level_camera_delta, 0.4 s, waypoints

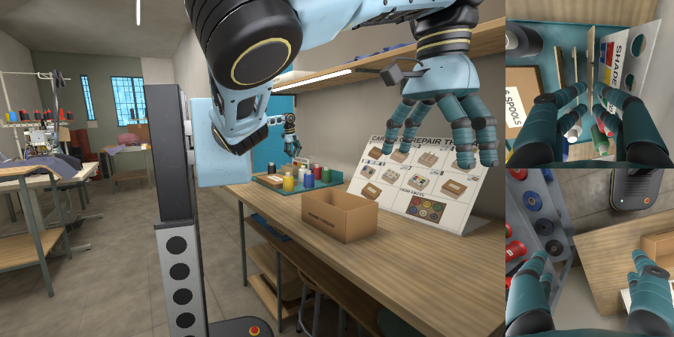R 271 60 356, 0 100 0, -20 -1 98, 112, tips 19 -66 131, 19 66 131, -19 66 131, -19 -66 131. L 238 216 1390, 16 98 8, 89 -18 43, 7, tips 19 12 131, 19 -11 131, -19 -11 131, -19 11 131. Base. Camera 354, -1 20 98, 100 5 0

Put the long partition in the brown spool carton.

R498498504499500500500 L498502504500500500499t500500500i500500500m500499500r500500500 B500501501
